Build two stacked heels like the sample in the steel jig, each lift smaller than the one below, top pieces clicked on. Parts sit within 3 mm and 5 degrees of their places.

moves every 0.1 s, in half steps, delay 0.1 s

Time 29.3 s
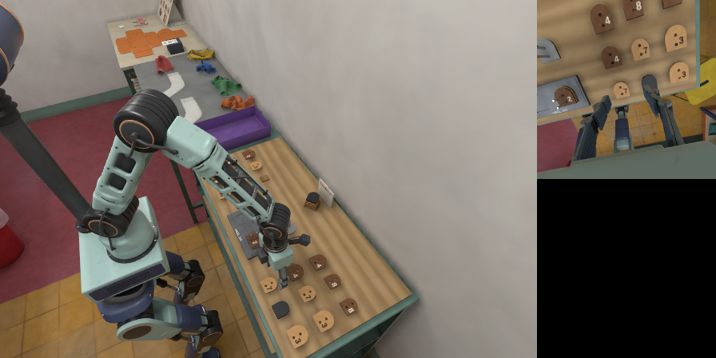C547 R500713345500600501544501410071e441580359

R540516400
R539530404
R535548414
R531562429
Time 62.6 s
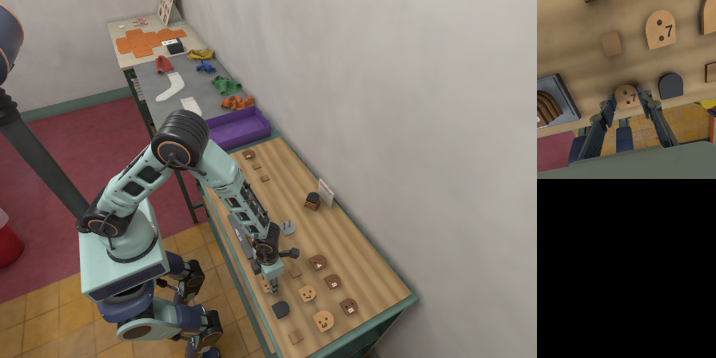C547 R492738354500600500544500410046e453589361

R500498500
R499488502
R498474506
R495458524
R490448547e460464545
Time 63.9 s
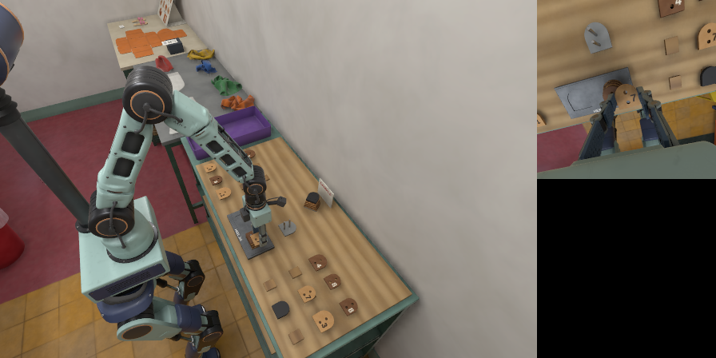C547 R483719392500600499544499410046e434577384

R493498539
R494500522
R498500509
hold
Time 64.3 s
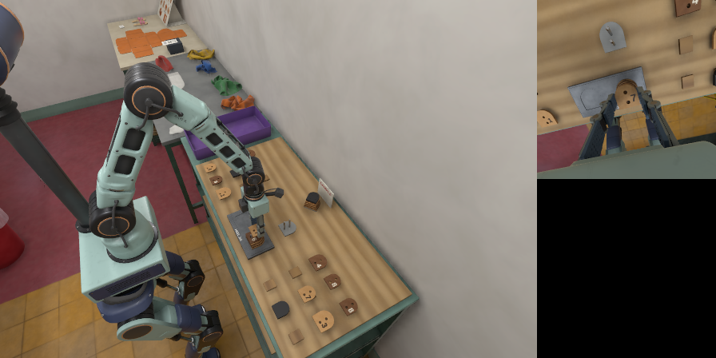C547 R481719398500600500544500410046e434577386

hold
hold
R490506496
R481512491
R484512491
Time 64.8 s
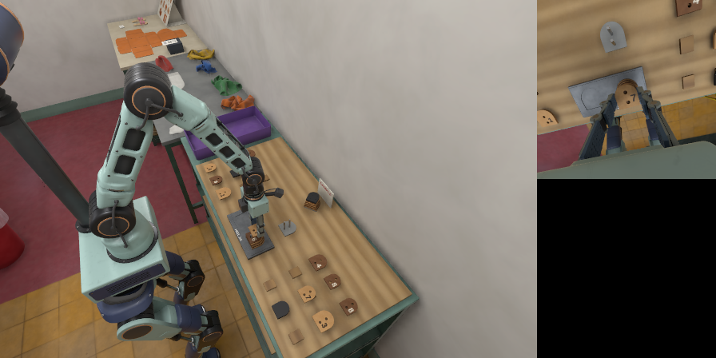C547 R481720398499600500544500410046e434577386

R491512495
R497514497
R500514500
R500516500
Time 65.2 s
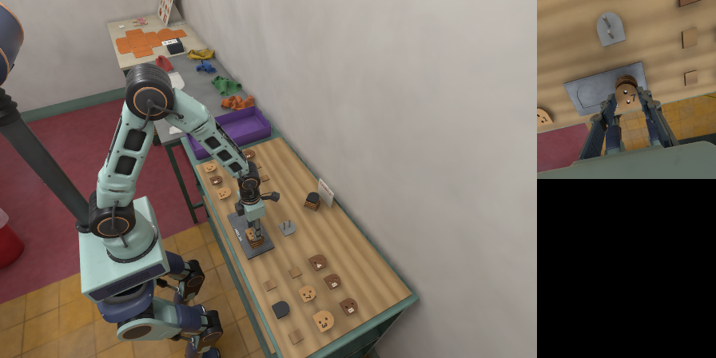C547 R478723397500600500544500410046e435578386

R500518500
R500516500
R500512500498500499512
hold
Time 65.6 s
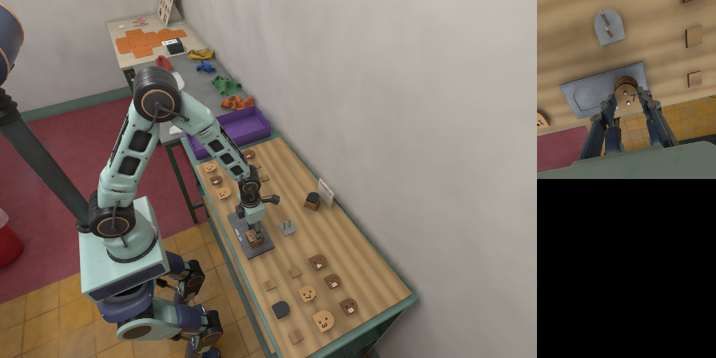C547 R478726397500600500544500410046e438580387

hold
hold
R500498500500500500503
R500486500
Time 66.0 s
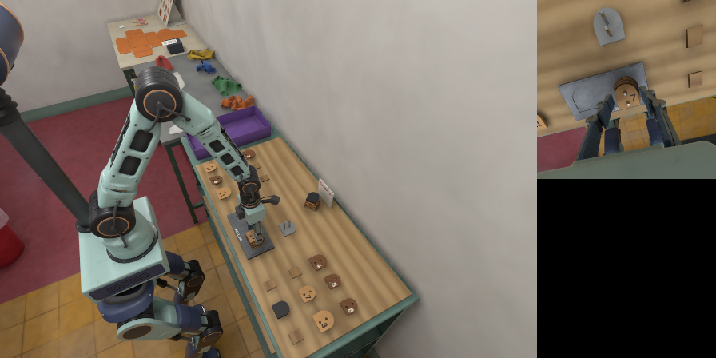C547 R478727397500600499544499410060e438580387

R505472497
R526464480
R551464460
R571478443
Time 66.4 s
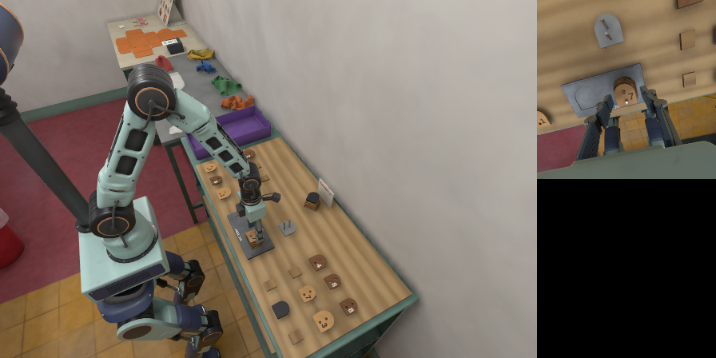C547 R482720394500600499544499410061e435577383

R579492437
R585500433
R585504433
R584508435501500498500
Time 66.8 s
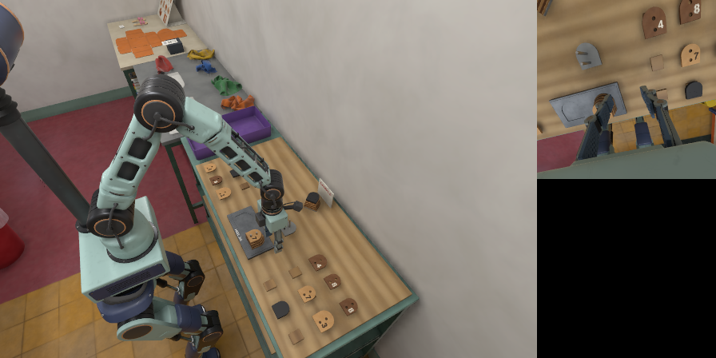C547 R500718379499600500544500410061e445583377

R584512435
R583516432
R583520432
R584522435
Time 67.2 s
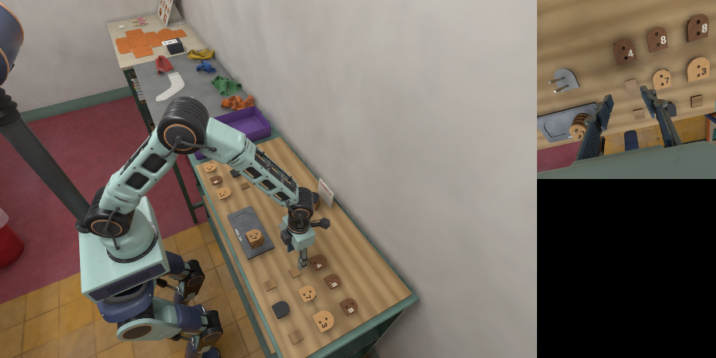C547 R519721365499600500544501410061e457593369

R582524436
R581524435
R582524434
R581524435
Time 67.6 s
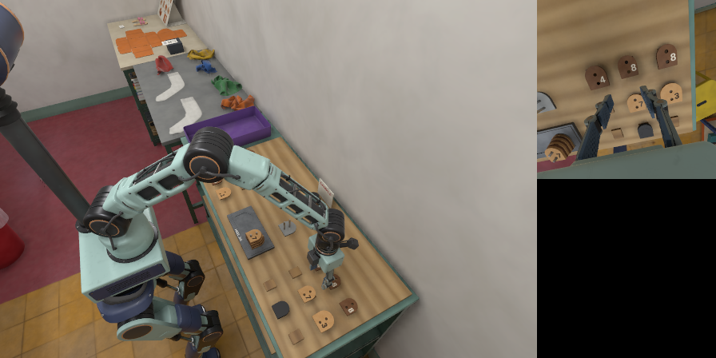C547 R537726351499600500544501410061e468609361

R574524443
R563520452
R551516463
R535510475
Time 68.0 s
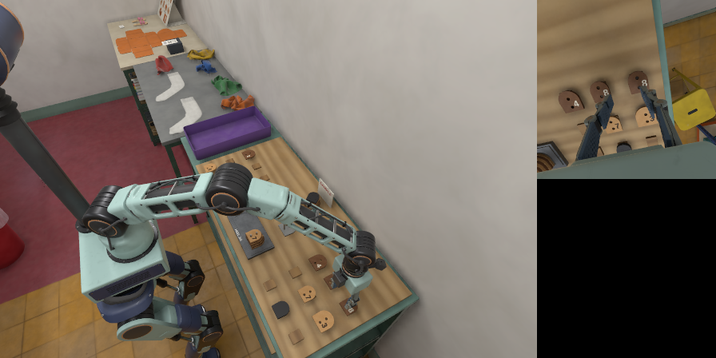C547 R552731339499600500544501410061e475627354

R520506483
R509502492
hold
hold
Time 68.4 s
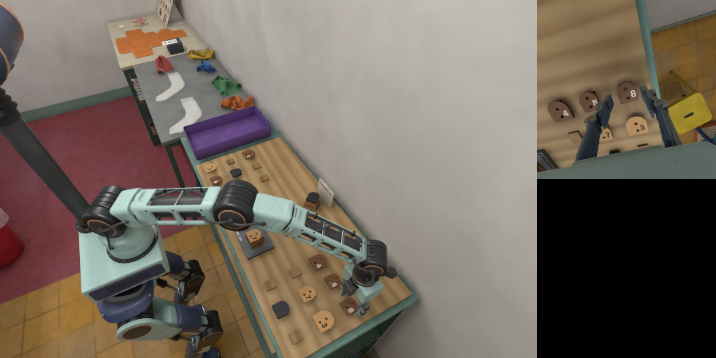C547 R556732335500600500544500410061e476631353

hold
R500510500
R500522500
R500524500
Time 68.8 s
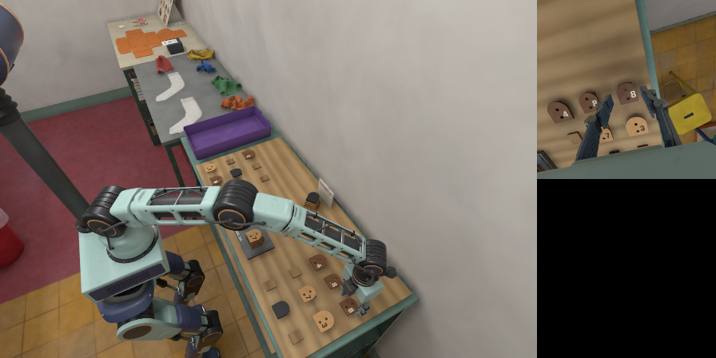C547 R556734336500600500544500410061e476633353

R501520498
R501510498
hold
hold
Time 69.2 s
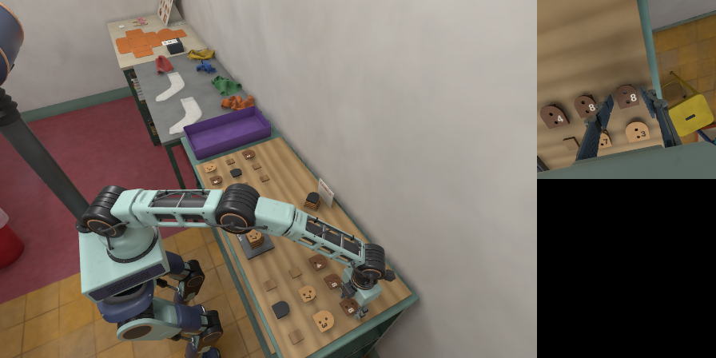C547 R556737335500600500544500410061e476635353

R500500500500500500481
hold
hold
hold
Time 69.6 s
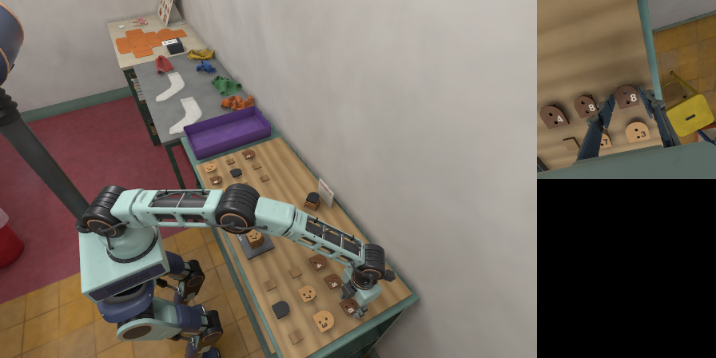C547 R556737335500600500544500410045e476635353

R499498502
R499486502
R495472506500500500496
R475460523
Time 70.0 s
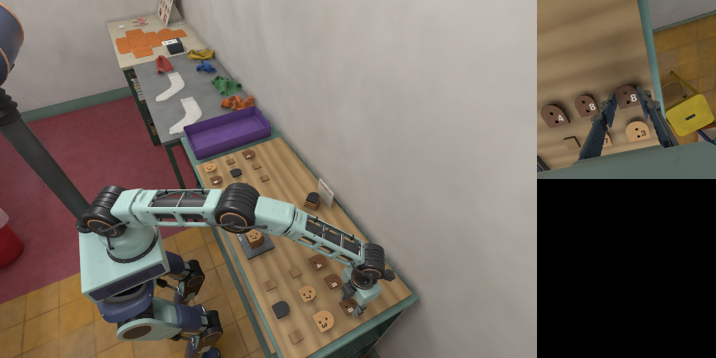C547 R556735336500600500544500410045e476631353

R450456542
R433462558
R423474563
R421480566
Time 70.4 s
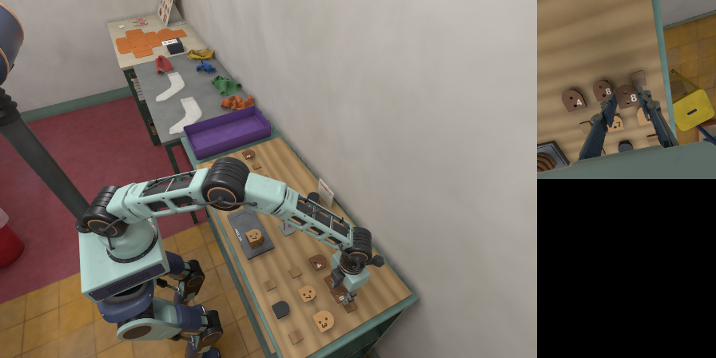C547 R544727346501600500544499410044e468610360

R421480566
R419482568
R419482568
R419482568
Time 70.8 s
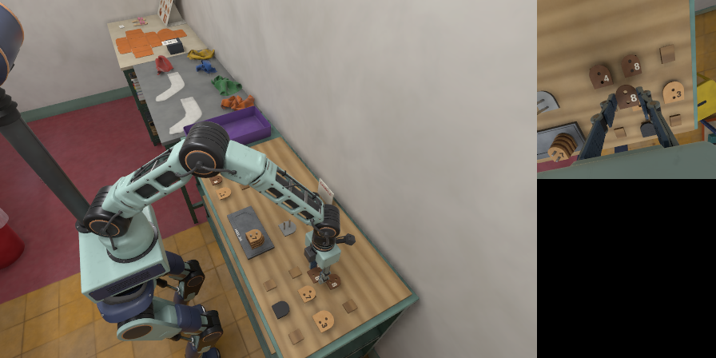C547 R527723360501600500544499410044e458595368

R421484566
R422488567
R421492569
R418494569
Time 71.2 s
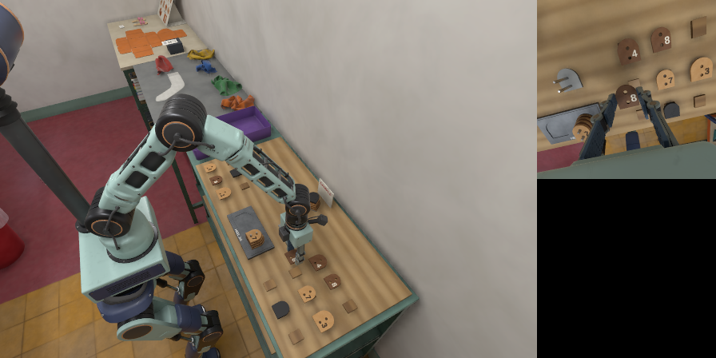C547 R509720375501600500544500410044e447585376

R421496566
R424498566
R430500561
R440500551
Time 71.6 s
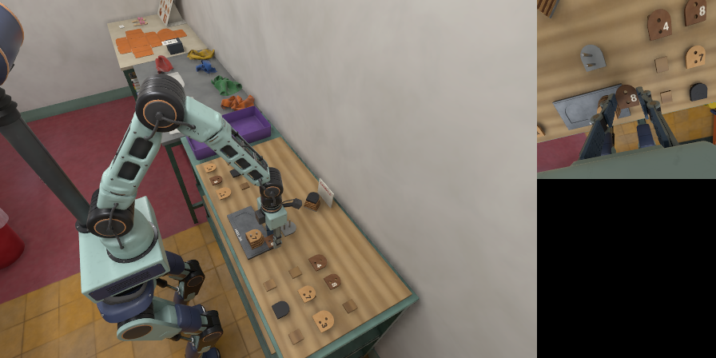C547 R492719390501600500544500410044e438579382

R452500540500500503490
R469500526
R481500515
R492500506
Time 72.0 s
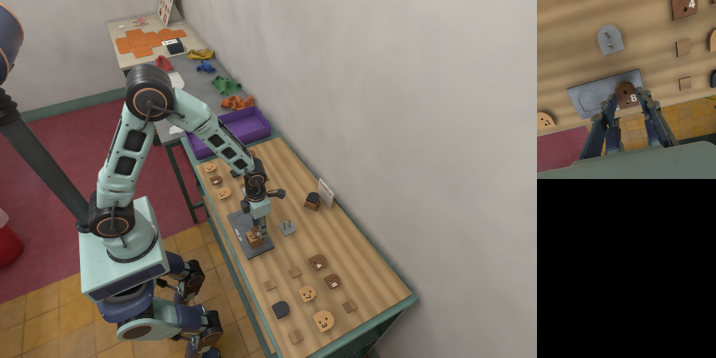C547 R482719398500600500544500410044e434577385

hold
R500500500
hold
hold
R490504496
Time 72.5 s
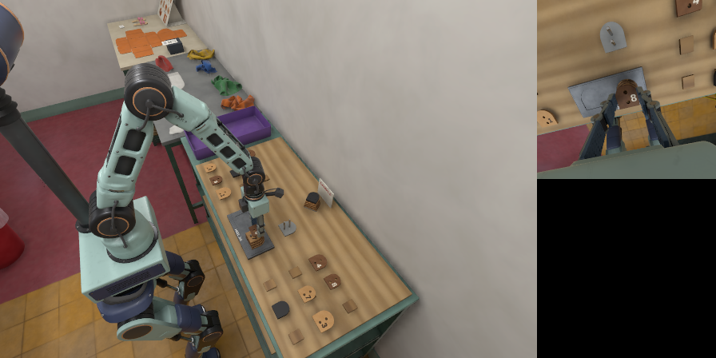C547 R482719398500600500544500410044e434577385

R481510491
R484512491
R491510495
R496512499
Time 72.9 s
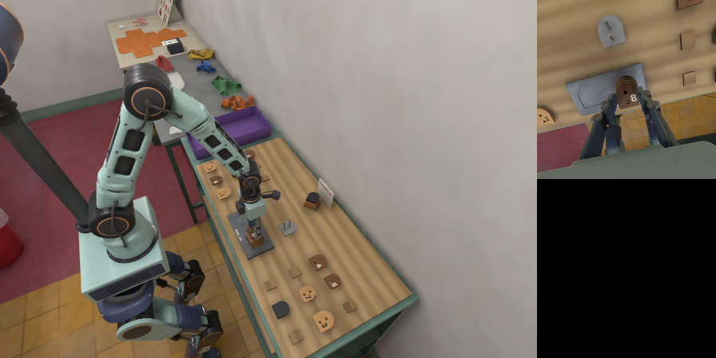C547 R479721396500600500544500410044e434577385

R499514502
R500516500
R500516500500500500512
R500510500
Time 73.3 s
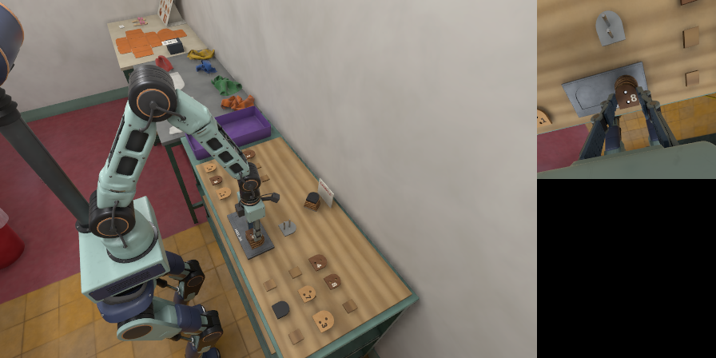C547 R478725396499600500544500410044e437579386

hold
hold
R500498500500500500505
R500486500
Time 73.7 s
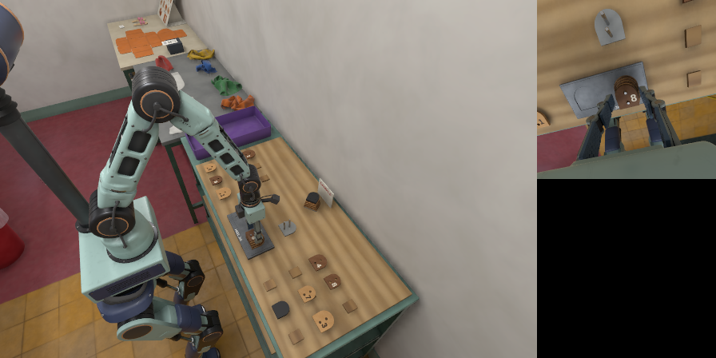C547 R478725396500600500544500410058e437579386

R504474493
R514476459
R526486425
R536496404
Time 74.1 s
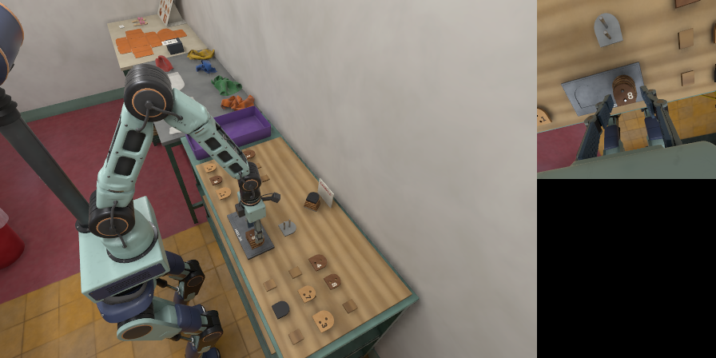C547 R480721390500600500544500410061e435577380

R536502401
R536510398
R536516398
R537522397
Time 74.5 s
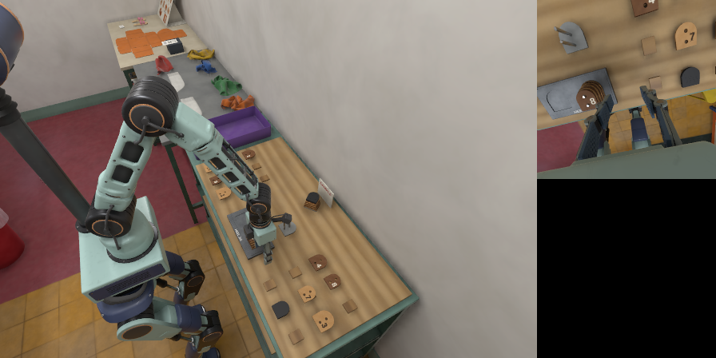C547 R489722368499600500544501410061e442580369

R533524401e535526457
R533526404e533530457
R534526407e531532453
R529522422
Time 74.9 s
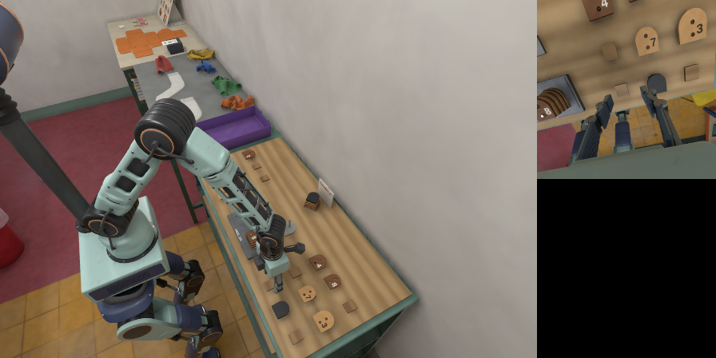C547 R497727347499600500544501410061e449587358

R522516439
R514510459
R510506477
R504502490
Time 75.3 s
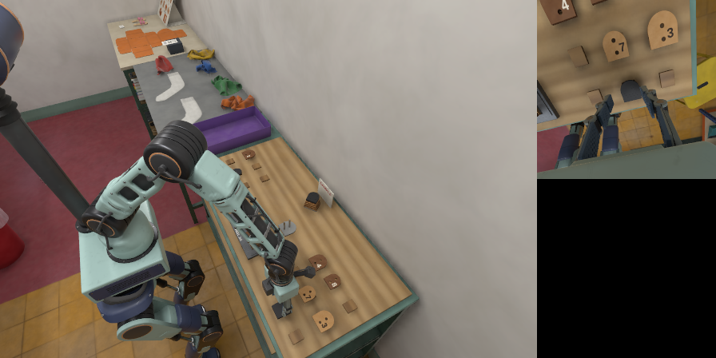C547 R501730334499600500544501410061e452590352

hold
R500500500
hold
R502502501
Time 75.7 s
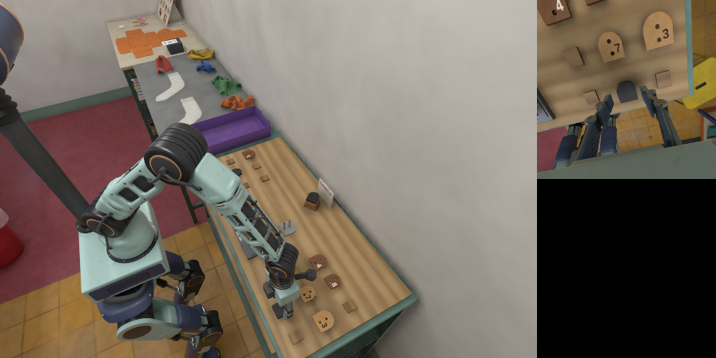C547 R501731334500600500544500410061e453590352

R502514501
R502528501
R500530500
R500524500
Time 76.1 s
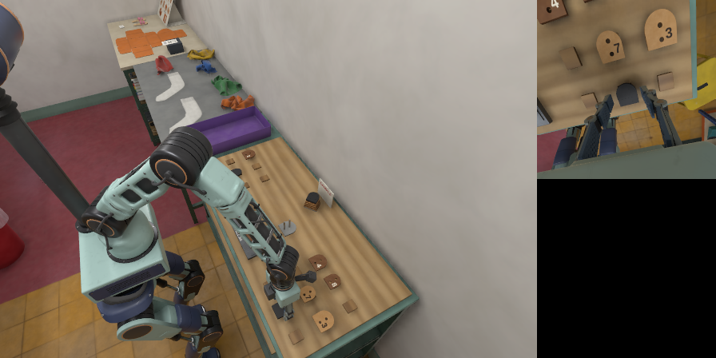C547 R502735334499600500544500410061e455593351

R500514500
hold
hold
R500500500501500498481
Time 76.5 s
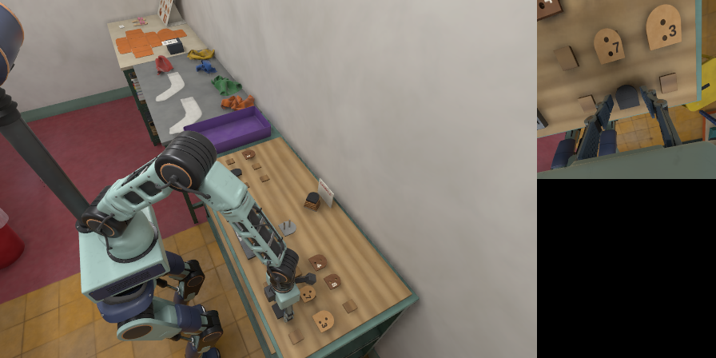C547 R502737334500600500544500410061e456595351

hold
hold
hold
R500498500
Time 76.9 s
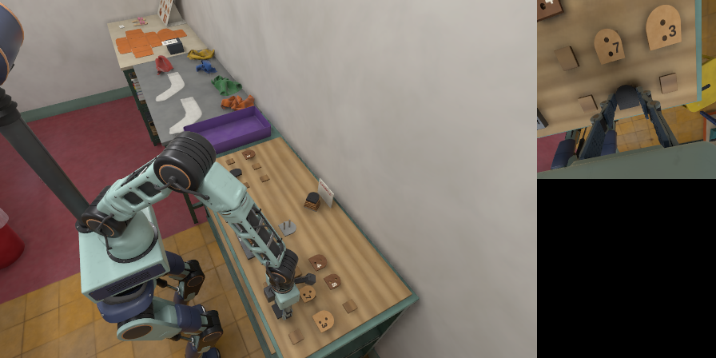C547 R502737334500600500544500410045e456594350

R500488500
R499474504500500500496
R490460526
R485452551
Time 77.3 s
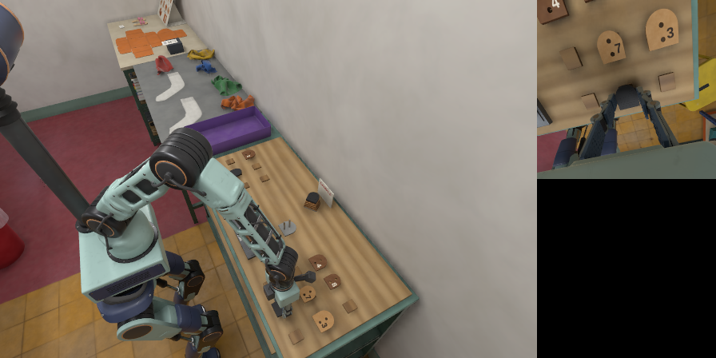C547 R501732336500600501544500410045e453590352

R479458572
R476470585499500502500
R472474593
R471474594
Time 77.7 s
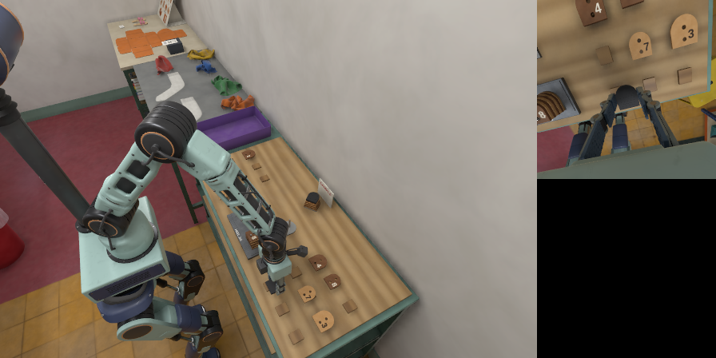C547 R496724354501600499544499410045e446583364

R472478593
R472482593
R472486593
R471488594
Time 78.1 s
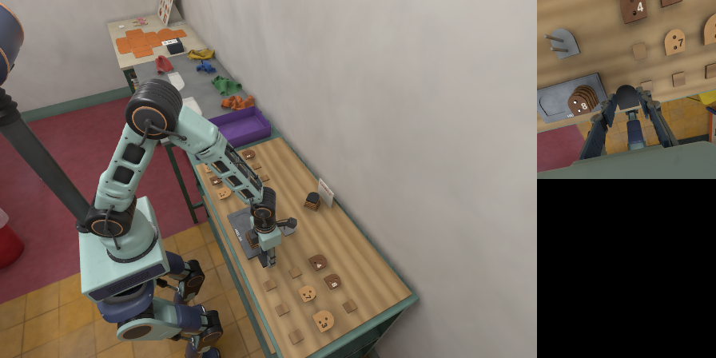C547 R489720375500600499544499410045e439578375

R472492590
R476496582
R480500568
R484500555502500501490
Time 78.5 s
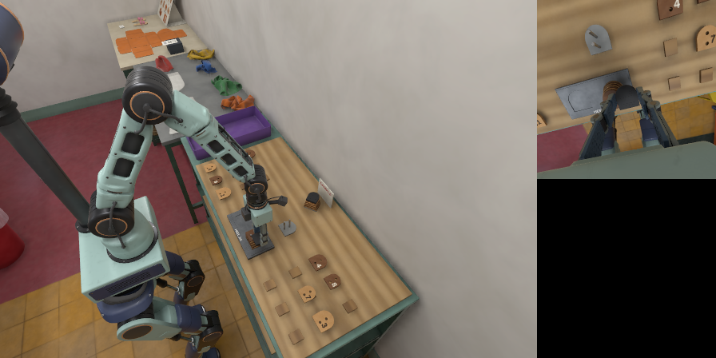C547 R483719393500600499544499410045e435577383

R490500536
R494500522
hold
R499500502
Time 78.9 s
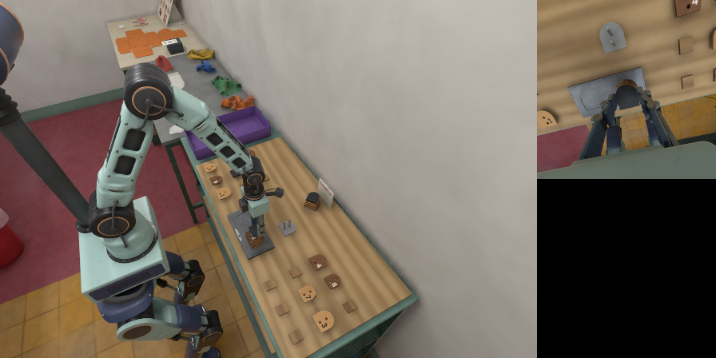C547 R482719398500600500544500410044e434577385

hold
hold
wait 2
R491504495
R484510491
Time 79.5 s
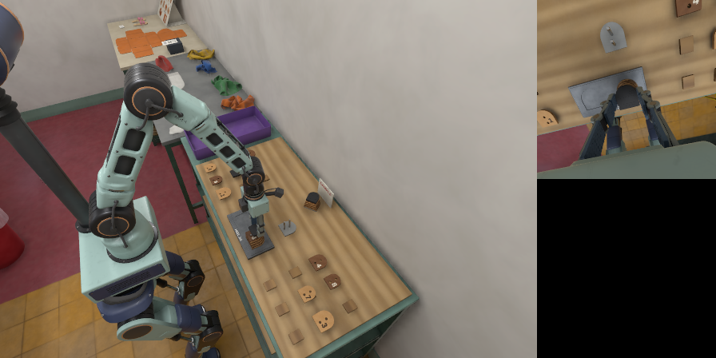C547 R481719398500600500544500410044e434577385

R485512492
R491512495
R496512499
R500512500
